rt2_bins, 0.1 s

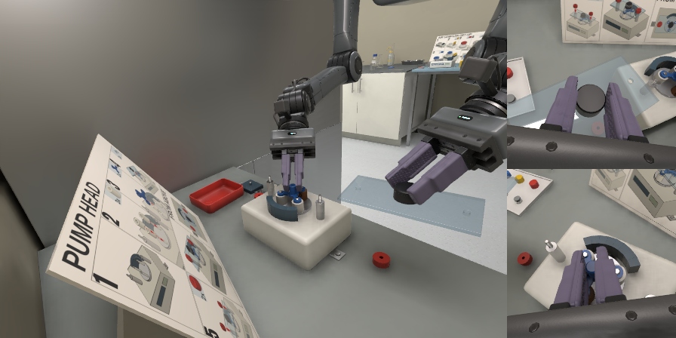R 616 4 944, 64 51 -58, 62 -78 0, 14. L 606 213 1003, 73 -38 -57, -47 -88 0, 33. Base. Camera 963 338 1199, -55 -73 -41, -76 64 -12

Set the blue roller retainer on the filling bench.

0 128 128 130 128 128 128 231 128 128 128 128 128 128 189 128 128 128
